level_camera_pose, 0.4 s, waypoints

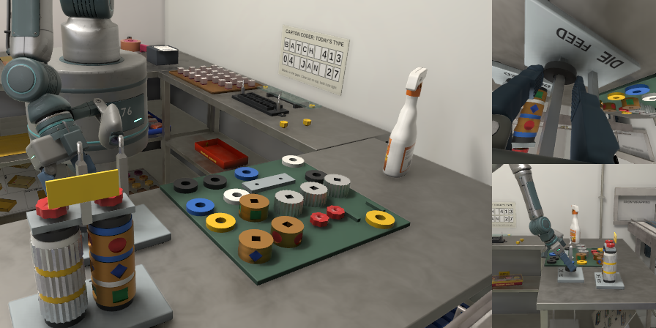R -231 411 694, 51 80 -32, 63 -9 77, 50. Camera 477, 3 41 91, 100 -7 0
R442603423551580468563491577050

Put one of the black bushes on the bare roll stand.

R442609424551580468563491577039
